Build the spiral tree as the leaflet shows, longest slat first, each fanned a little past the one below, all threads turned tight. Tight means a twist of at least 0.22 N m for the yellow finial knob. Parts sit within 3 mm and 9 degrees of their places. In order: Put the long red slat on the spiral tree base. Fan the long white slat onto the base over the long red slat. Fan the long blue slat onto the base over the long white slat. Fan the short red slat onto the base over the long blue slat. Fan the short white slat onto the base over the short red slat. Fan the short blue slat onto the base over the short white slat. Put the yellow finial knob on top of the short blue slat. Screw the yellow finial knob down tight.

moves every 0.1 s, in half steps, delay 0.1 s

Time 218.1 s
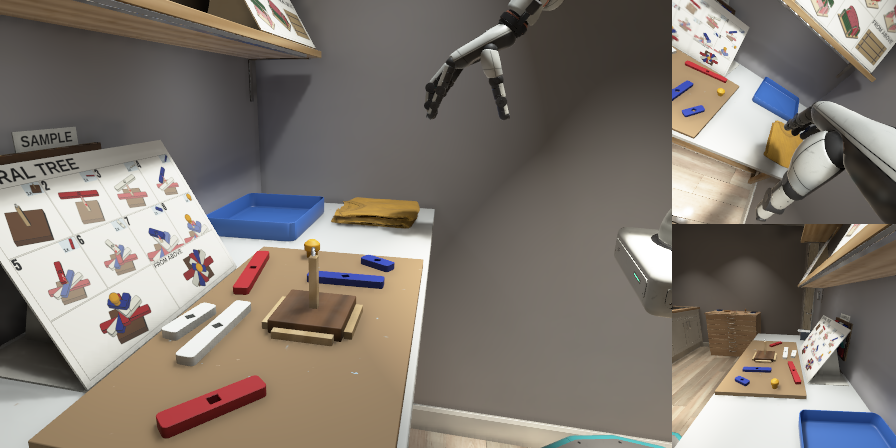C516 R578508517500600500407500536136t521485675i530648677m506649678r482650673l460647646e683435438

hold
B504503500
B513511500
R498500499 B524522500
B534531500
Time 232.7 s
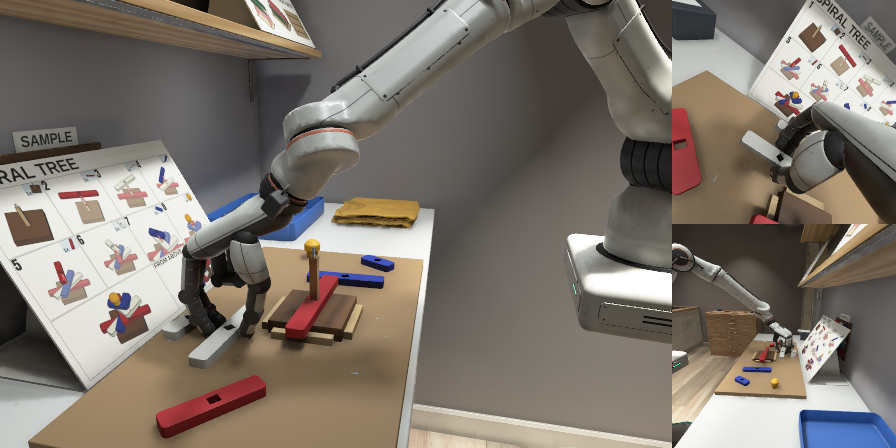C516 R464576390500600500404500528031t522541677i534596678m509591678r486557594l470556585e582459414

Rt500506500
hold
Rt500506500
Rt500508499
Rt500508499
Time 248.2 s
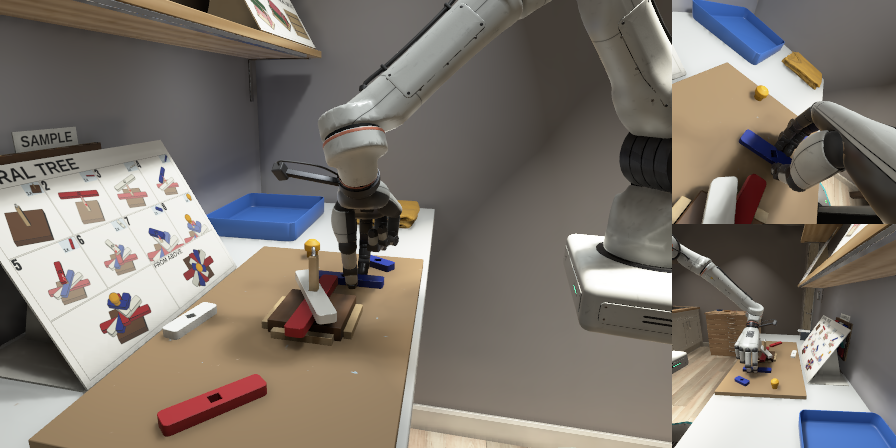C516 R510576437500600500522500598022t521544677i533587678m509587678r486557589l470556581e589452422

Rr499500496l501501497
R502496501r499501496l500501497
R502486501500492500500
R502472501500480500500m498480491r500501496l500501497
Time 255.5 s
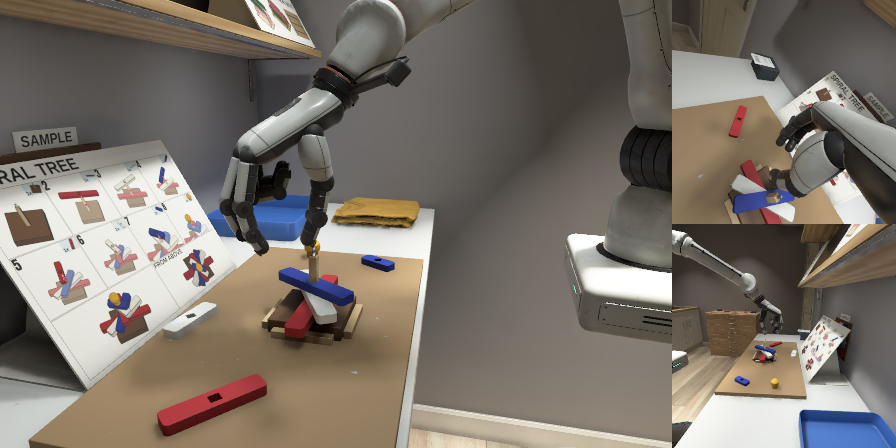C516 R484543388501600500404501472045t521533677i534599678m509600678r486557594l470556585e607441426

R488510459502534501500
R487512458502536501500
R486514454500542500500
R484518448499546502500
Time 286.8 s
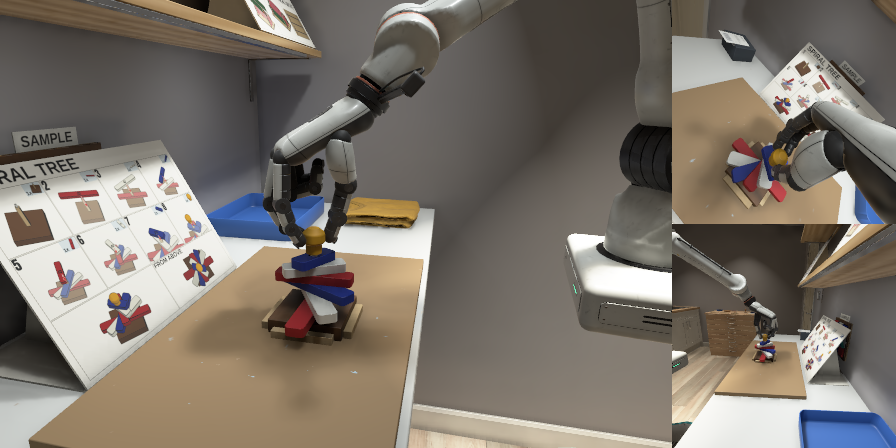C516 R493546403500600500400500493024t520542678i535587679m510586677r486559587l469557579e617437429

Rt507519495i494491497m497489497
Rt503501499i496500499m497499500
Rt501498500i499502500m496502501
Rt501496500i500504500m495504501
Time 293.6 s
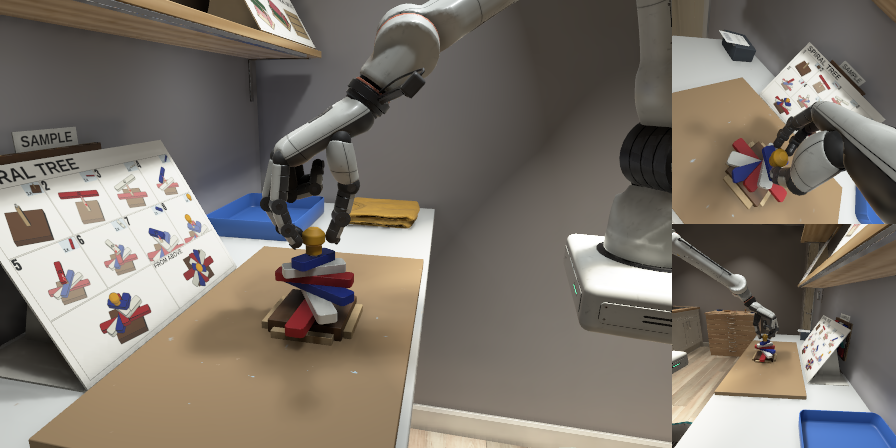C516 R493546403500600500400500493032t517538677i540590678m509592677r486559587l469557579e617437429

Rt503515498i496490498m502492498
Rt507519497i493490498m499489498
Rt510515498i494493499m498489498
Rt511514497
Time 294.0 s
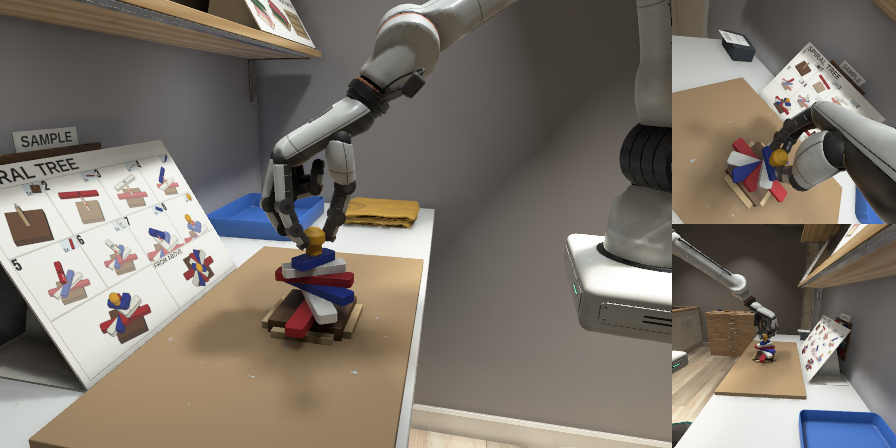C516 R493546403500600500400500493020t512544677i542582678m516590676r486559587l469557579e617437429

Ri495494498m496490497
Rt511515496i494494497m495490497
Rt512516496i492495497m494490497
Rt512517495i492494497m494489497
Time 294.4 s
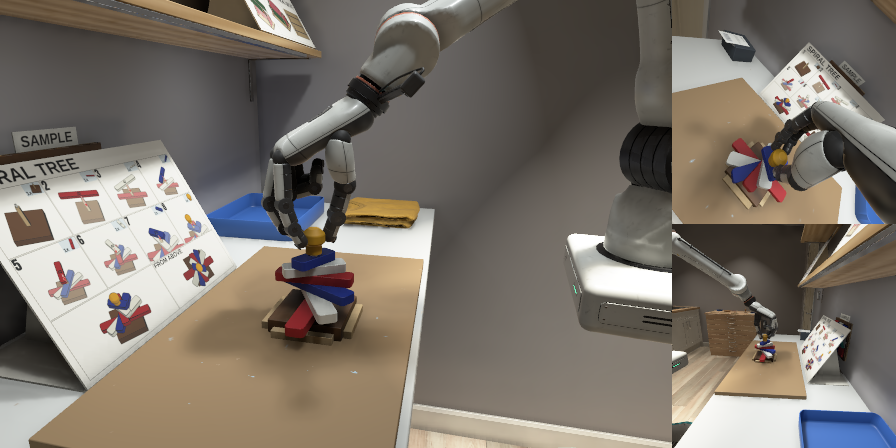C516 R493546403500600500400500493022t516542677i539584679m513588677r486559587l469557579e617437429

Rt511518495i492493497m495488497
Rt509519495i493492497m496489497
Ri494491497m498490497
Rt503500499i497501499m497500500
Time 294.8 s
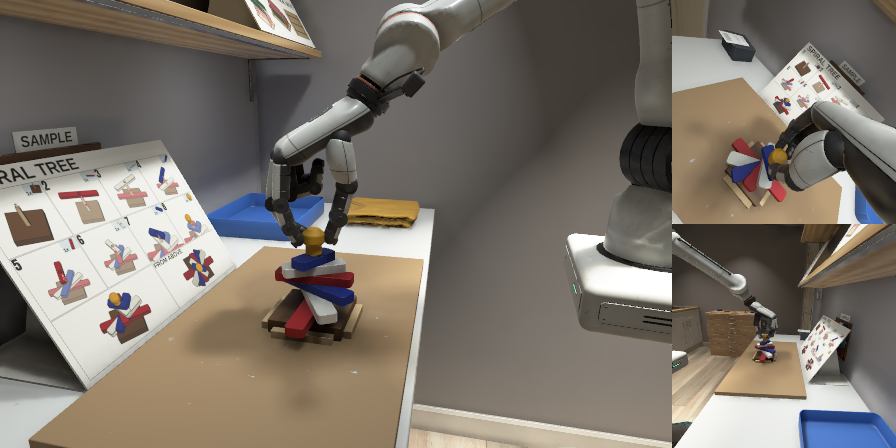C516 R493546403500600500400500493022t527542678i530590679m506581677r486559587l469557579e617437429

Rt502497499i500504499m495503500
Rt501496500i501504500m495504501
Rt497497500i505502500m499506501
Rt489498500i510498500m506509500
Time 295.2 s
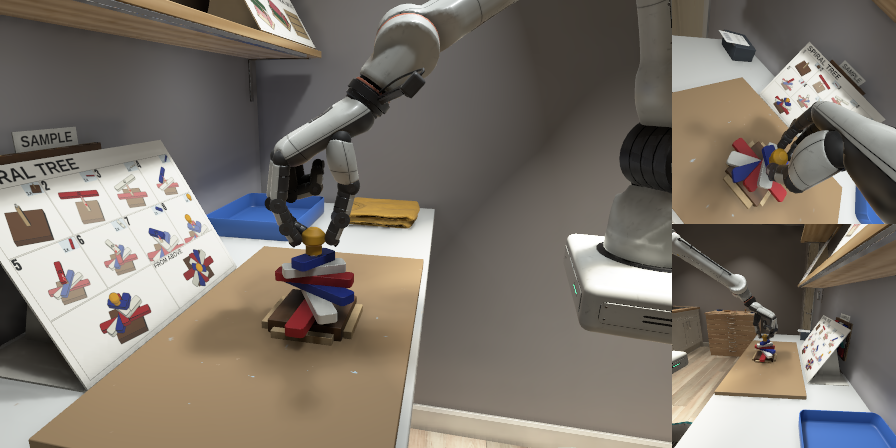C516 R493546403500600500400500493027t530539677i528594678m500582677r486559587l469557579e617437429

Rt483500500i514493500m512510500
Rt484502500i512491500m513508500
Rt492506500i506491500m509502500
Rt500512499i498491499m504495499
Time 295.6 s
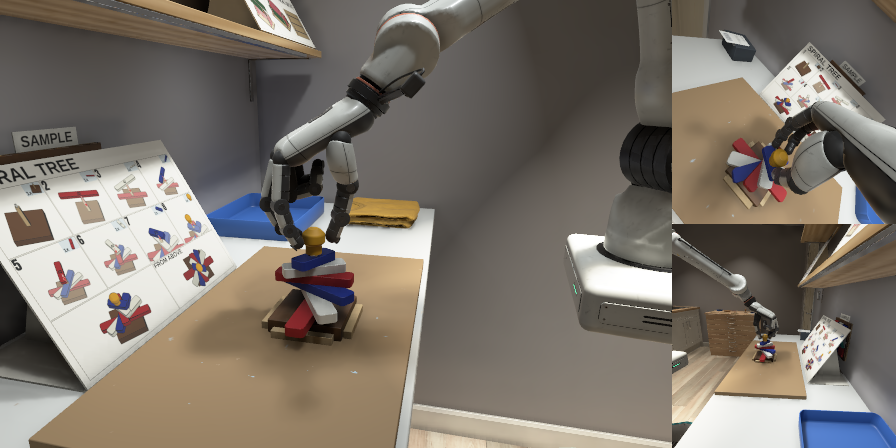C516 R493546403500600500400500493031t513538677i543588679m511593677r486559587l469557579e617437429

Rt506518497i494489498m500490498
Rt510516497i494492498m498488497
hold
Rt511514497i494494498m497490497
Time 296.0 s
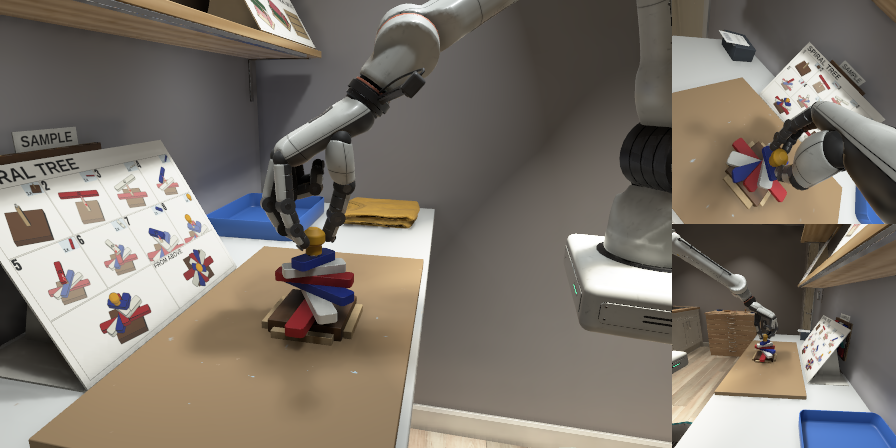C516 R493546403500600500400500493020t512544677i542582679m516590677r486559587l469557579e617437429

Rt511515496i493494497m496490497
Rt512516496i492495497m494490497
Rt511517495i492494497m494489497
Rt511518495i492493497m494489497
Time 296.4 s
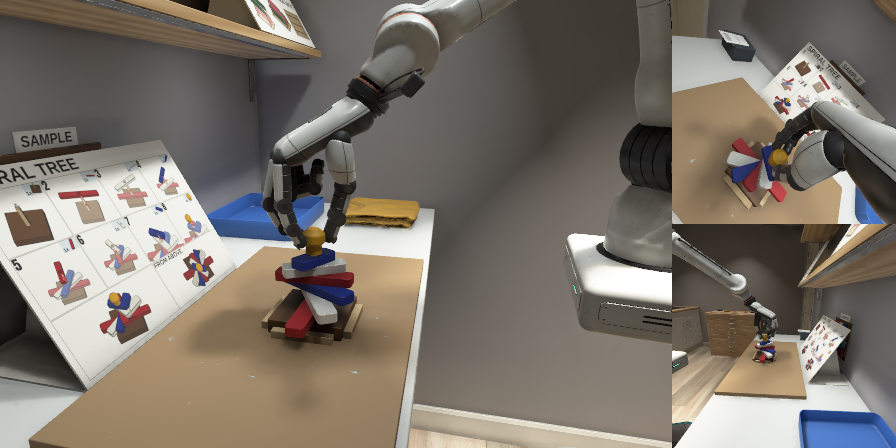C516 R493546403500600500400500493023t518542678i537586679m512587677r486559587l469557579e617437429

Rt510519495i493492497m496488497
Ri494491496m497489497
Rt503501499i497500499m497499500
Rt502498499i499502499m496502500
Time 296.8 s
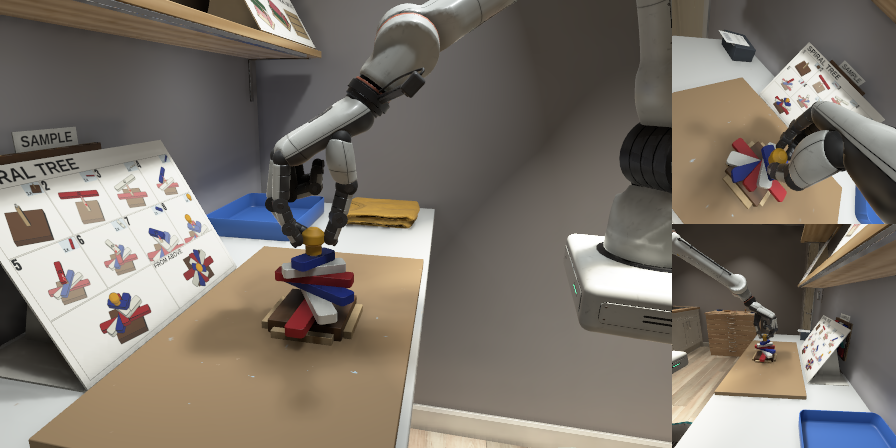C516 R493546403500600500400500493022t528542678i529590679m505580676r486559587l469557579e617437429

Rt501496499i501504500m495504501
Rt499497500i503503500m497505501
Rt493497500i508500500m503508500
Rt486499500i512494500m510510500
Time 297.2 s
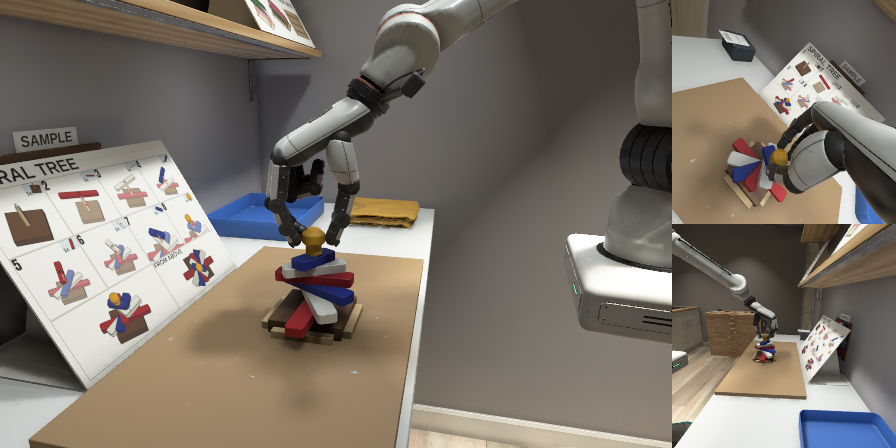C516 R493546403500600500400500493029t529539677i529594678m500583677r486559587l469557579e617437429

Rt483502500i513491500m514509500
Rt488504500i508491500m511504500
Rt497510499i501491499m506497499
Rt504516498i495490498m502491498
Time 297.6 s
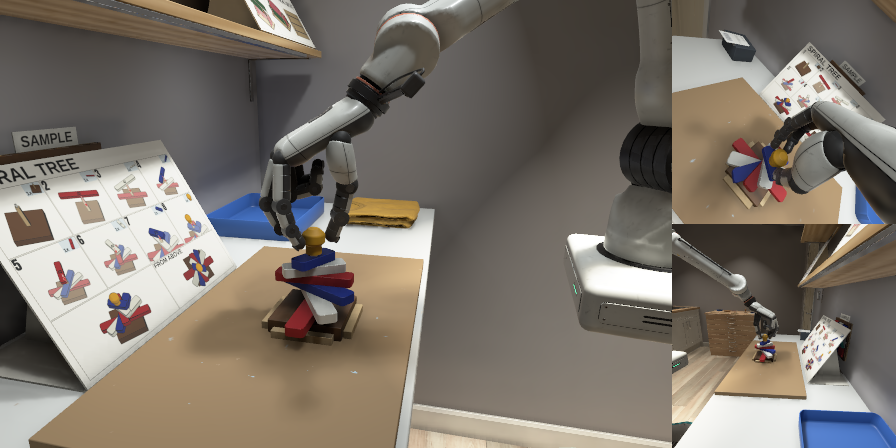C516 R493546403500600500400500493030t512539677i544586679m514594677r486559587l469557579e617437429

Rt507519497i493490498m499489498
Rt510515497i495493498m498490497
Rt510514497i495494498m497490497
Rt511515496i494494497m496490496
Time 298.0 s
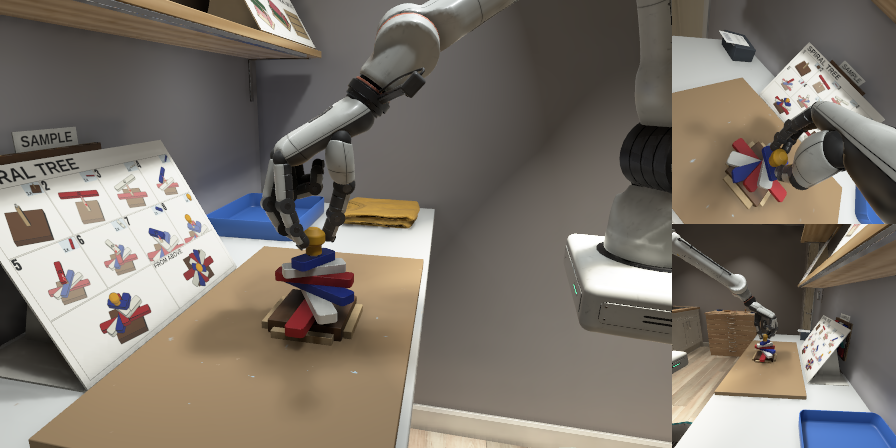C516 R493546403500600500400500493020t512544677i541582679m516589677r486559587l469557579e617437429

Rt511515496i493495497m495490497
Rt512516495i492494497m494489497
Rt511517495i492494497m494488497
Rt510518495i492493497m495488497
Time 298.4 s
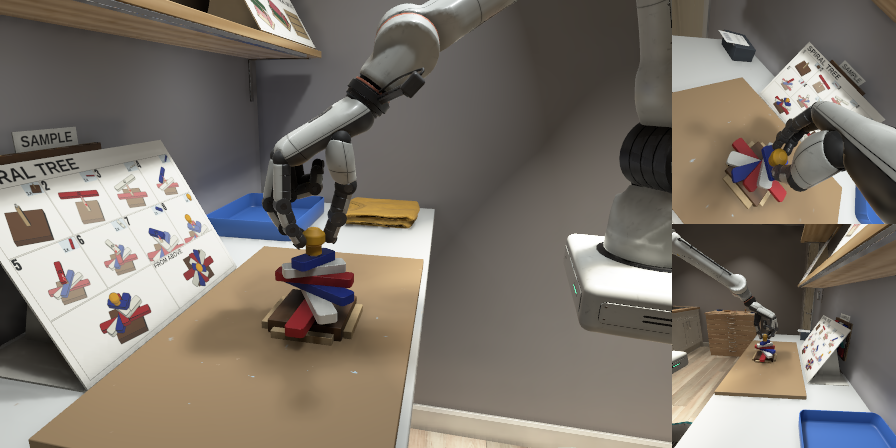C516 R493546403500600500400500493023t519542677i536587679m511587677r486559587l469557579e617437429

Rt509519495i493492497m496489497
Rm498490497
Rt502500500i498501500m496500501
Rt501496500i500504500m495504501
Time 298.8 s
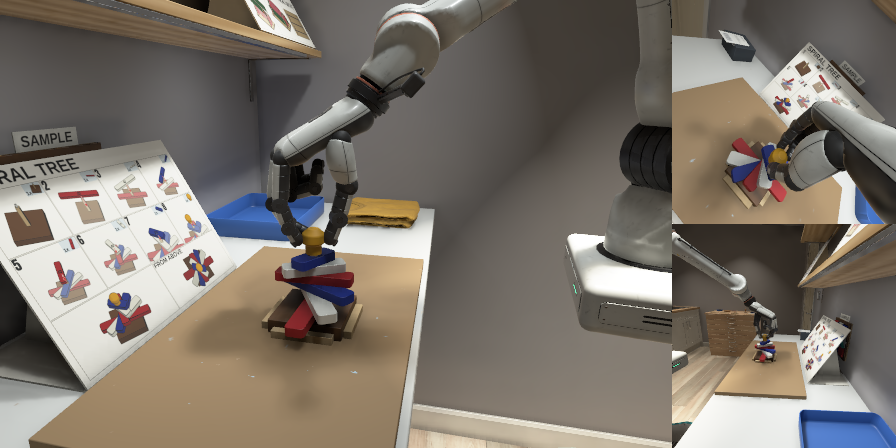C516 R493546403500600500400500493021t529542677i528591679m505579676r486559587l469557579e617437429

R502500501t500496500i502504500m496505501
Rt495497499i506501499m501507500
Rt488498499i511497499m507509500
Rt483501500i514492500m513510500
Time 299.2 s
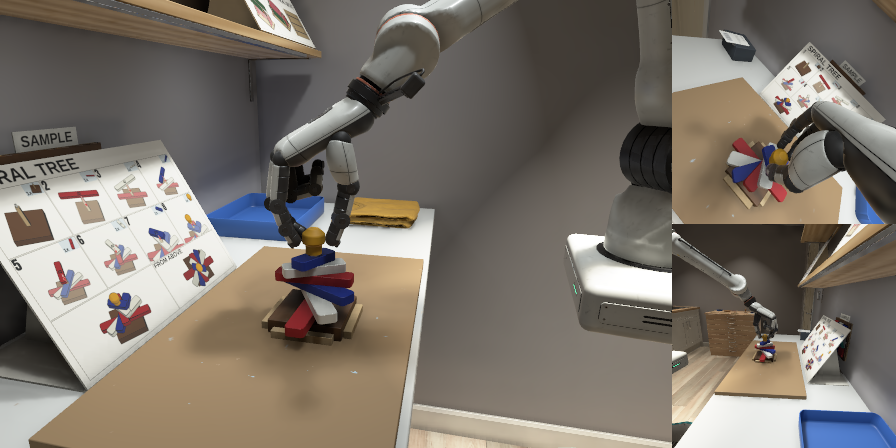C516 R493546403500600500400500493030t529538677i530594679m501584677r486559587l469557579e617437429

Rt485502500i511491500m512508500
Rt493507500i504491500m508501500
Rt502514498i497491498m503493498
Rt507519497i493490498m500489498
